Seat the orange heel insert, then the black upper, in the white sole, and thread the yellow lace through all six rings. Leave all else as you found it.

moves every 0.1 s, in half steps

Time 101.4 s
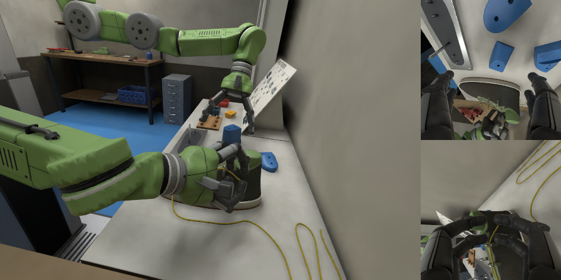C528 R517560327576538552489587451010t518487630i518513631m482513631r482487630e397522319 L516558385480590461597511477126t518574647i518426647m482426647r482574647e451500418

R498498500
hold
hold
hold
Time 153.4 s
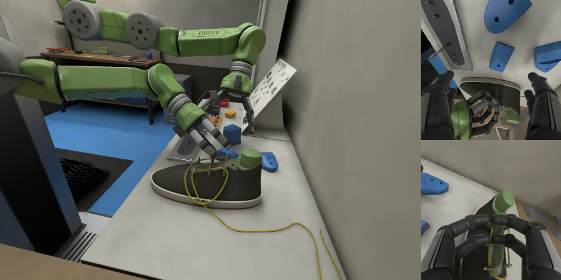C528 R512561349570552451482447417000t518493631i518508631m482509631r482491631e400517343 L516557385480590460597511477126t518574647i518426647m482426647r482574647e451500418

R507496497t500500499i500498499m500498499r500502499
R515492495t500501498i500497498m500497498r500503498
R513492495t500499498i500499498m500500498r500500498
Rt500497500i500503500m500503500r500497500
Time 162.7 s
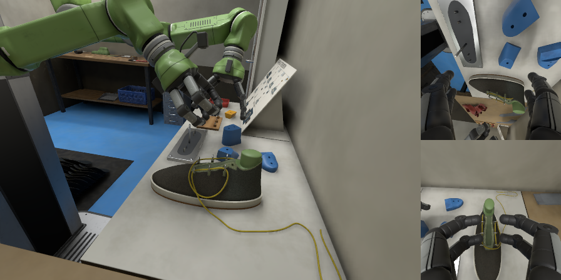C528 R502535344568571480480491402030t519477631i518523631m482523631r482477631e389511334 L509548391481590460597511477126t518574647i518426647m482426647r482574647e444499421

R462444481524502508500t500487504i500516506m500515506r500485506 L482476514
R473462487515502505500t500486511i500516513m500516513r500484513 L484476513
R486482492507502505500t500484514i500514513m500514513r500486513 L485482509
R493494497i500512509m500512509r500488509 L489490506
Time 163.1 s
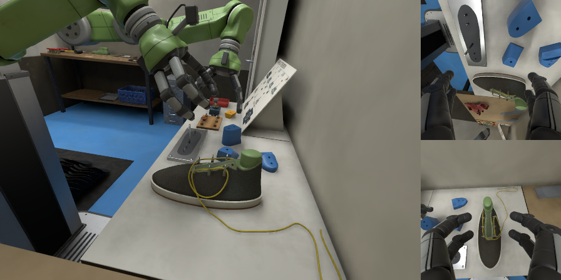C528 R497528342565574486479500402069t519457644i518543644m482542644r482457644e387511332 L506544393481590460597511477126t518574647i518426647m482426647r482574647e442498422

Rt500494505 L494494503
R498500500500500500500
hold
R498498498t500498500
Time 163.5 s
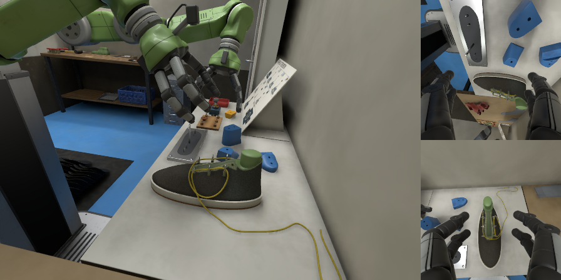C528 R497528342565574486479500402078t519454646i518548646m482548646r482452646e387511332 L506544394480590460597511477126t518574647i518426647m482426647r482574647e441497422

hold
hold
hold
hold
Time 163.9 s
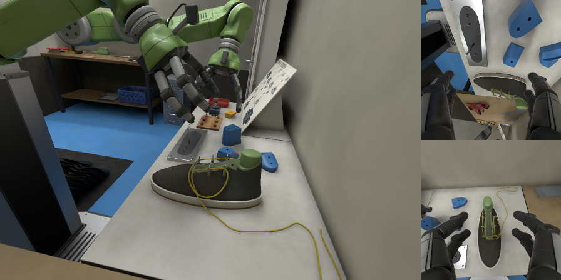C528 R497528342565574486479500402080t519452647i518548646m482548646r482452646e387511332 L506544394480590460597511477126t518574647i518426647m482426647r482574647e441497422

hold
hold
hold
hold
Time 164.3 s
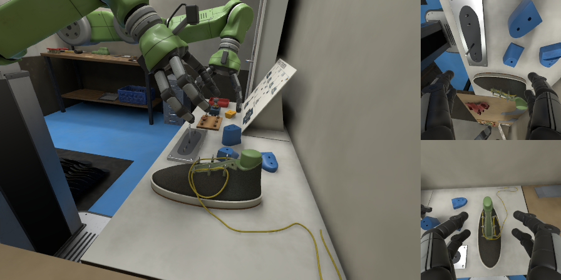C528 R497528342565574486479500402080t519452647i518548646m482548646r482452646e387511332 L506544394480590460597511477126t518574647i518426647m482426647r482574647e441497422

done
